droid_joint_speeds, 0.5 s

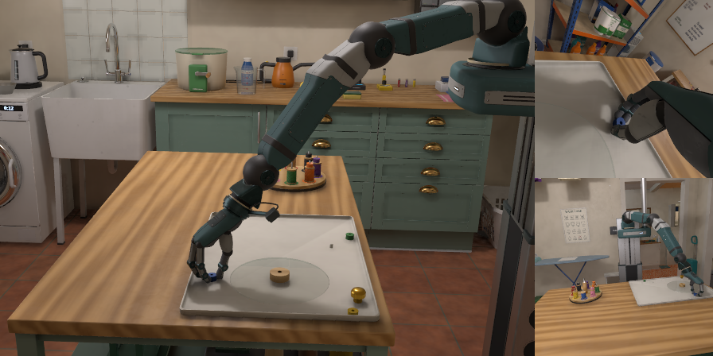R joints -30 92 50 1 0, 655 366 879, 0 0 -100, 86 51 0, 13, tips 15 32 125, 24 59 125, 7 62 125. Torso joints 911. Base. Camera 399 1516 1469, 12 -94 -31, -99 -13 2

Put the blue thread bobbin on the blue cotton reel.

[0.08, -0.41, 0.57, -0.17, 0.00, 1.00, 0.000, -0.006, 0.001, 0.000, 0.000, 0.000, -0.001, -0.002, 0.000, 0.000, 0.000, 0.000, 0.000]
